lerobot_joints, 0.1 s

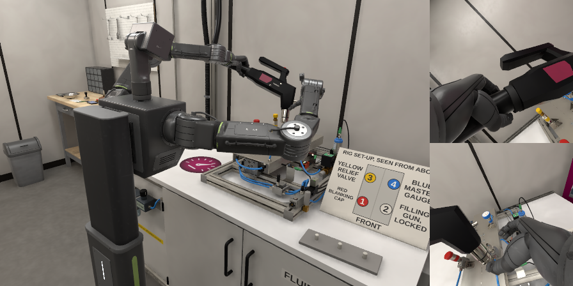R joints 80 65 -57 88 91 -62 75, 617 -311 375, 23 80 -55, 85 -45 -29, 56, tips 13 5 105, 20 73 105, 5 74 105, -8 34 56, -17 32 50. L joints 137 12 -115 83 64 -54 82, 642 -27 511, 59 -5 -81, -80 9 -59, 11, tips 13 -16 102, 18 -47 107, 4 -31 101, -9 -39 99, -22 -43 91. Torso joints 778. Base. Camera -543 -817 650, 73 60 -33, 64 -77 0
{"right_j1.pos": 80.1, "right_j2.pos": 64.9, "right_j3.pos": -56.8, "right_j4.pos": 88.1, "right_j5.pos": 90.9, "right_j6.pos": -62.3, "right_j7.pos": 75.0, "right_grip.pos": 69, "right_thumb_x.pos": 12.7, "right_thumb_y.pos": 5.3, "right_thumb_z.pos": 104.9, "right_index_x.pos": 19.7, "right_index_y.pos": 73.3, "right_index_z.pos": 105.5, "right_middle_x.pos": 5.3, "right_middle_y.pos": 73.7, "right_middle_z.pos": 105.2, "right_ring_x.pos": -8.2, "right_ring_y.pos": 33.6, "right_ring_z.pos": 55.7, "right_little_x.pos": -17.5, "right_little_y.pos": 32.5, "right_little_z.pos": 49.9, "left_j1.pos": 136.5, "left_j2.pos": 11.6, "left_j3.pos": -115.5, "left_j4.pos": 83.3, "left_j5.pos": 64.1, "left_j6.pos": -53.8, "left_j7.pos": 82.5, "left_grip.pos": 14, "left_thumb_x.pos": 13.1, "left_thumb_y.pos": -15.8, "left_thumb_z.pos": 101.9, "left_index_x.pos": 17.9, "left_index_y.pos": -47.2, "left_index_z.pos": 106.5, "left_middle_x.pos": 4.3, "left_middle_y.pos": -31.5, "left_middle_z.pos": 101.0, "left_ring_x.pos": -9.1, "left_ring_y.pos": -38.5, "left_ring_z.pos": 99.0, "left_little_x.pos": -21.9, "left_little_y.pos": -43.2, "left_little_z.pos": 90.9, "t1.pos": 778.3, "forward.pos": 0.0, "left.pos": 0.0, "turn_left.pos": 0.0}

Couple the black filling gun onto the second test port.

{"right_j1.pos": 80.9, "right_j2.pos": 58.9, "right_j3.pos": -59.2, "right_j4.pos": 87.5, "right_j5.pos": 85.7, "right_j6.pos": -63.8, "right_j7.pos": 78.3, "right_grip.pos": 70, "right_thumb_x.pos": 12.8, "right_thumb_y.pos": 5.3, "right_thumb_z.pos": 104.9, "right_index_x.pos": 19.7, "right_index_y.pos": 73.8, "right_index_z.pos": 105.5, "right_middle_x.pos": 5.3, "right_middle_y.pos": 73.3, "right_middle_z.pos": 105.2, "right_ring_x.pos": -8.3, "right_ring_y.pos": 33.1, "right_ring_z.pos": 55.3, "right_little_x.pos": -17.2, "right_little_y.pos": 32.4, "right_little_z.pos": 49.8, "left_j1.pos": 136.6, "left_j2.pos": 12.7, "left_j3.pos": -114.6, "left_j4.pos": 82.9, "left_j5.pos": 67.0, "left_j6.pos": -52.5, "left_j7.pos": 79.0, "left_grip.pos": 0, "left_thumb_x.pos": 18.2, "left_thumb_y.pos": -61.8, "left_thumb_z.pos": 81.1, "left_index_x.pos": 13.0, "left_index_y.pos": -12.1, "left_index_z.pos": 85.6, "left_middle_x.pos": 5.1, "left_middle_y.pos": -25.5, "left_middle_z.pos": 96.8, "left_ring_x.pos": -9.1, "left_ring_y.pos": -38.4, "left_ring_z.pos": 99.0, "left_little_x.pos": -22.5, "left_little_y.pos": -43.0, "left_little_z.pos": 90.9, "t1.pos": 779.0, "forward.pos": 0.1, "left.pos": -0.1, "turn_left.pos": 0.0}
